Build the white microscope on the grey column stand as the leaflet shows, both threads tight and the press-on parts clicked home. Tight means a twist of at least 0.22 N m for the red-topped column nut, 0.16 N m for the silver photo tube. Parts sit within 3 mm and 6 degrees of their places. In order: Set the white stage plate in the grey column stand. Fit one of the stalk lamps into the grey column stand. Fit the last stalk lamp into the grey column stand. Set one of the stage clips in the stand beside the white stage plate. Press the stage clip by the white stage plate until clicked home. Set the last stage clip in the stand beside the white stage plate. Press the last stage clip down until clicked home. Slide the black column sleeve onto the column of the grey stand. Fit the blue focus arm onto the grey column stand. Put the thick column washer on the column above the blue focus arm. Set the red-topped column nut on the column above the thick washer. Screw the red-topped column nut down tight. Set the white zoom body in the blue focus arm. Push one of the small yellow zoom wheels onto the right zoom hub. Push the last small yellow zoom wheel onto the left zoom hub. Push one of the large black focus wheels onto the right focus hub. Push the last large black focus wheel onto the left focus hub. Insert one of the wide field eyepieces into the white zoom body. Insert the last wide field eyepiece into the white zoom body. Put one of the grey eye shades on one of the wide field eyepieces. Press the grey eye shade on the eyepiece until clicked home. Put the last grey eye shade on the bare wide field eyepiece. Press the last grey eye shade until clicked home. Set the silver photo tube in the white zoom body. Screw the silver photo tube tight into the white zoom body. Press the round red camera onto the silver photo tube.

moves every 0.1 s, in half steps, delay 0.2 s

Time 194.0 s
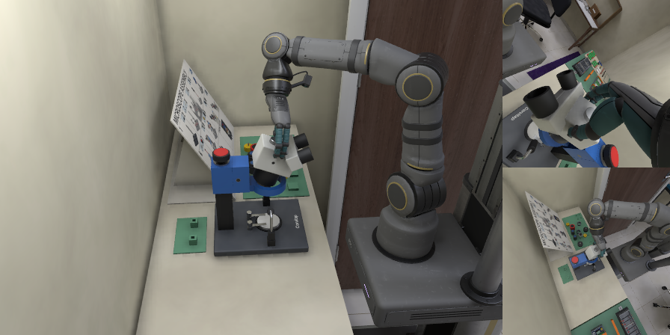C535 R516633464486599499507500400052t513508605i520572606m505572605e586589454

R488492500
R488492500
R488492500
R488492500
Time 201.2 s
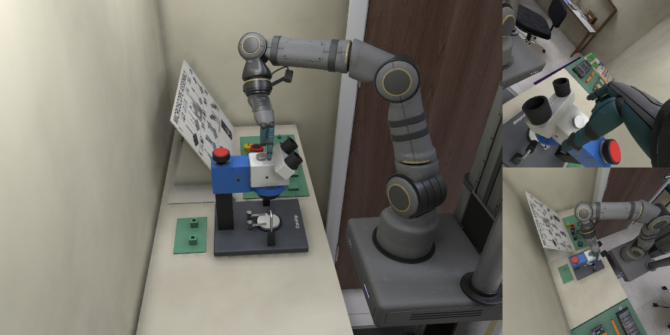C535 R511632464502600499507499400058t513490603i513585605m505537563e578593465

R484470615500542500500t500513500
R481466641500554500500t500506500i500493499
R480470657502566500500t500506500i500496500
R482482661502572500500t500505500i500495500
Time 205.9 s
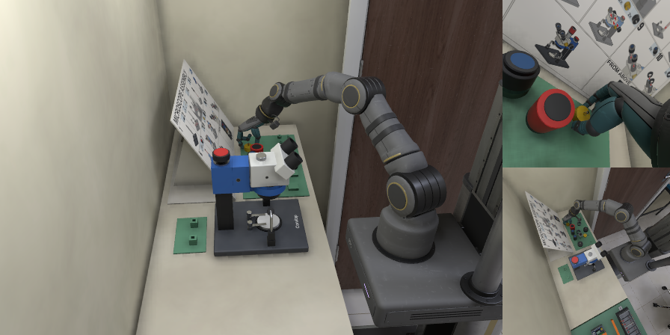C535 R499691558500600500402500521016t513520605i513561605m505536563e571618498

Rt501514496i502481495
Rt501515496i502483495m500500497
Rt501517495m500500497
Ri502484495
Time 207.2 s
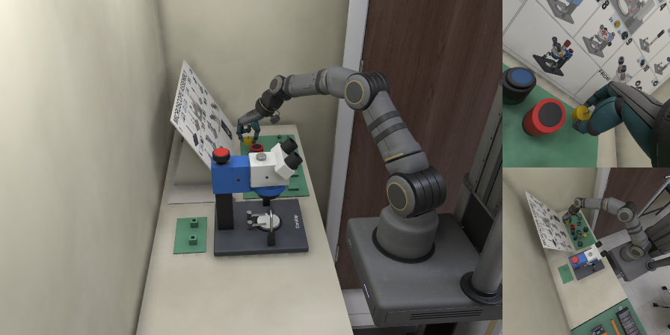C535 R498675554499599512402497519013t513521604i513558605m505537554e573607489

R485366397541494500500
R484372389543492500500
R482380383543492498500
R481386376545492496500
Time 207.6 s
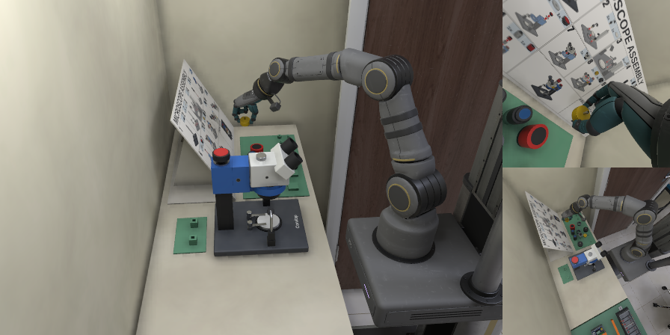C535 R496654540498594533401493514014t513521604i513558605m505538553e579593468

R480392372545494496500
R478398368547494497500
R479408362549494497500
R476416357552494496500e537498444
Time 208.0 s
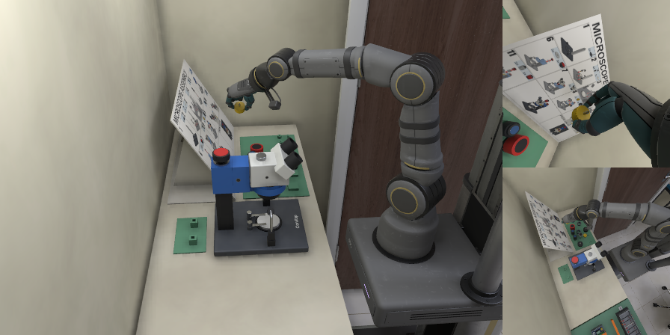C535 R493633519497581558401491507014t513521604i513558605m505538553e589589451

R477426353554494494500
R474440348556496492500
R473464342563496492500
R473488342565496492500
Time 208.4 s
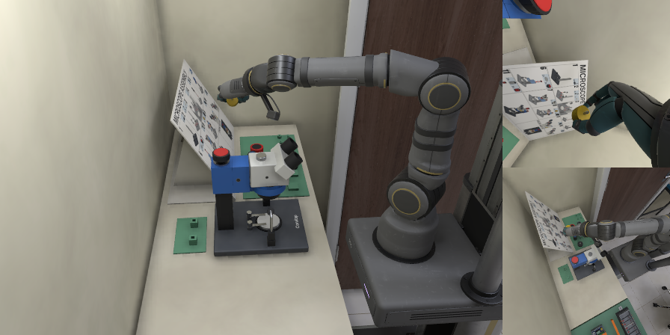C535 R489618494496559581400493501014t513521604i513558605m505538553e594589442

R478526359564496494500
R480558388558496495500
R487576430544498496500
R492576466527498499500
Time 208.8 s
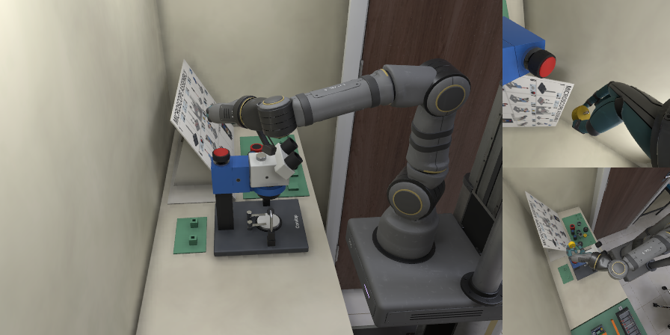C535 R486616468496525597400498497014t513521604i513558605m505538553e586589446

R498552489
R500526500504500499500
hold
hold
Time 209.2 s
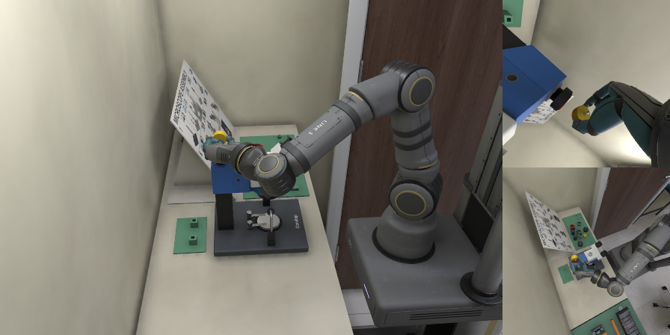C535 R484628461495509599400499495014t513521604i513558605m505538553e576591450

hold
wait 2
R499500504
hold
R499500504
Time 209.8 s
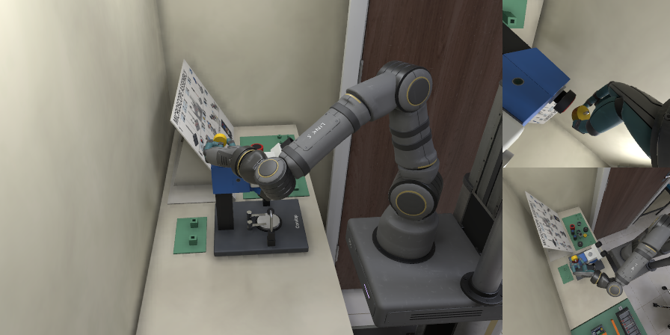C535 R484628461496509600400500496014t513521604i513558605m505538553e576591450

hold
hold
R500508500t502519494i503481494
R500518500t502515496i502485496
R500520500t500505499i500495499
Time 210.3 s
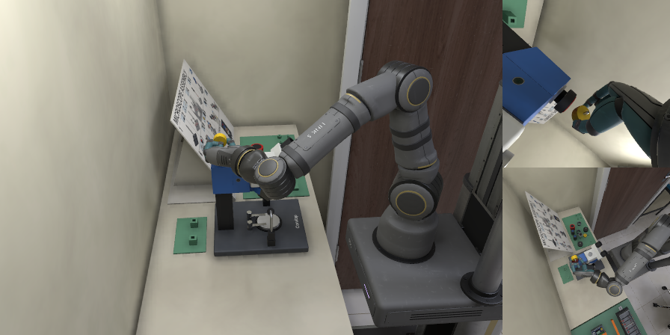C535 R484628461496509600400500496014t513521604i513557605m505538553e576591450

Rt500499500i499500500
R500506502t500499500i500501500
Rt500498500i500502500
Rt500498500i500502500
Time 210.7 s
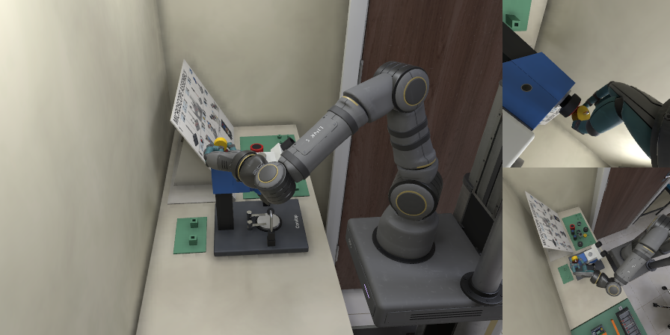C535 R484631461496509600400500496016t513519605i513559605m505538553e575592451

R498500500496500499500t500494500i500506500m500500501
R498494498478500500500t500489500i500511500m500499505
R499488494456500498500i500509500m500500505
R501480494429502497500t500494500m500500505
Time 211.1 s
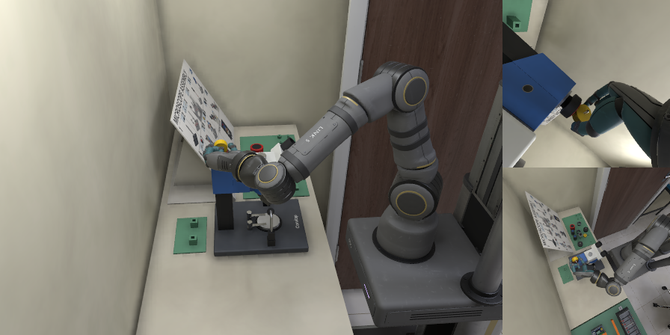C535 R484631461496512599400500496025t513514605i513565606m505537554e576591451

R501478494413500496500m500500505
R500476500407500497500
R499478506409500499500
R497480514411500499500m500500501
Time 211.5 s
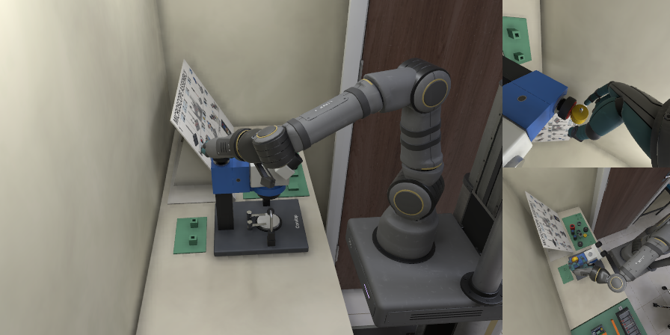C535 R485629460498556583400501496033t513508605i513570605m505537561e586589446

R497484518411500499500m500500501
R496488522409500499500
R497492524405500496500
R497496526397500495500
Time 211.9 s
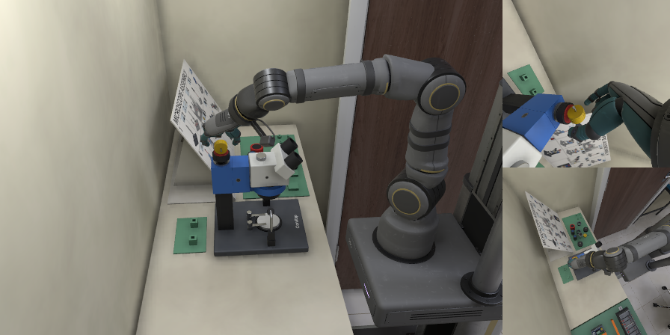C535 R485627461498591542400500496033t513508605i513570605m505537562e590589445

R497500528391500496500
R497506528387500497500
R499512526387498497500
R498520520387498497500e462522584
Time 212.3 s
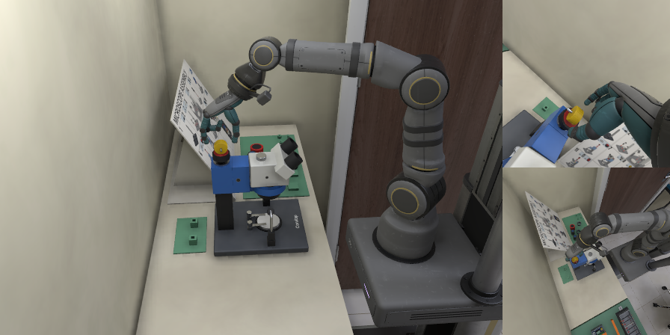C535 R484627464501598480400500496033t513508605i513570605m505537562e584590453

R500526512389498495500t500502500i500498500
R501526506403500496500
R502520498425500496500t501509499i501491499m500500499
R501512496456500498500t500501500i500499500m499500500
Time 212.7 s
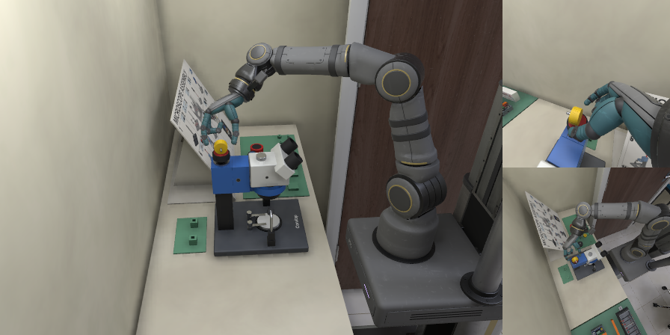C535 R484630464503561421400500496031t513509605i513569605m505537562e578594467

Rt500508499i500492499m500500499
Rt499499500i499502500m500500501
hold
hold
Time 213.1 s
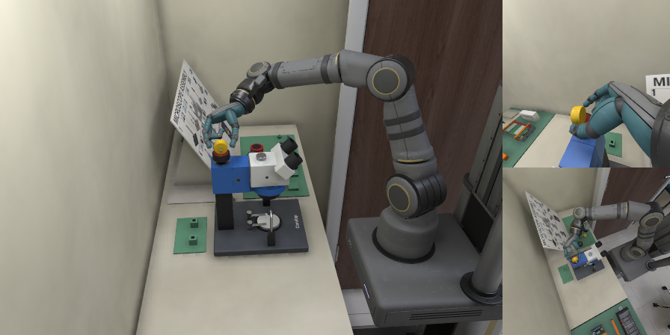C535 R484630464503550414400500496022t513515604i513563605m505537562e577595471

Rt500498500
hold
R498500498
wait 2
R500500498
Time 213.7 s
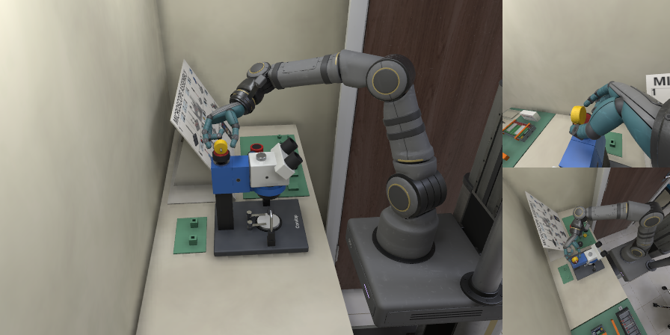C535 R484630464503550414400500496027t512512604i512567605m505537563e577595471

hold
hold
hold
Rt500506500i500494500
R500498502t500512500i500489500
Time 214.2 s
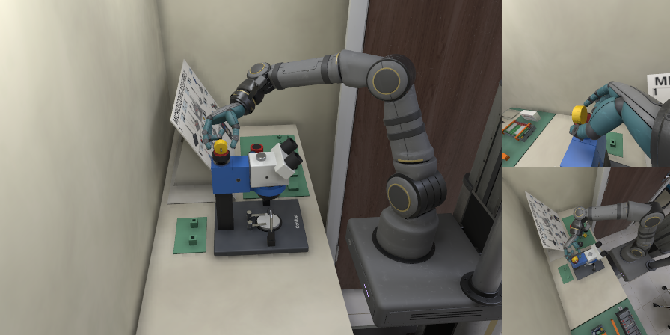C535 R484631463503550414400500496027t512512604i512566605m505537563e577595470

Rt500512500i500488500
Rt501504500i501496500m500500499
R500500500t501510497i502490497m500500497
Rt502517495i503483495
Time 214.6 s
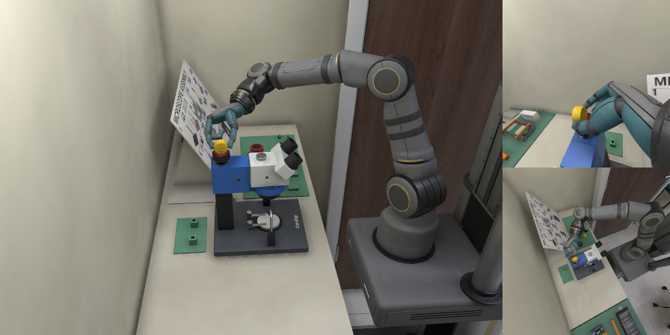C535 R484630463503550414400500496015t512520605i512559606m505537563e577595470

Rt502519494i503482494m500500497
Rt501520494i502481494m500500497
Ri502481494
Rm500500497
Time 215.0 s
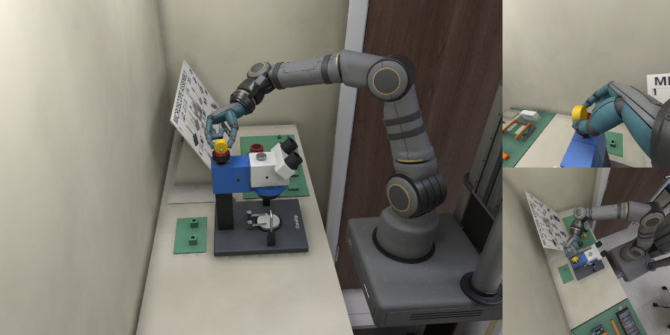C535 R485630463503550414400500496013t513521604i513558605m505537559e577595470

Rt502519494
hold
Rm500500498
hold
R499496504
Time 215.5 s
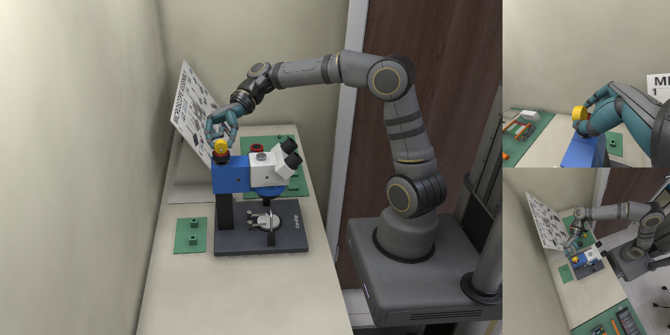C535 R485630463503550414400500496013t512521604i513558605m505537555e577595470

R499484526m500501498
R504476554499500504500
R523490582497500516500
R549516597497502528500
R580556595497502538500
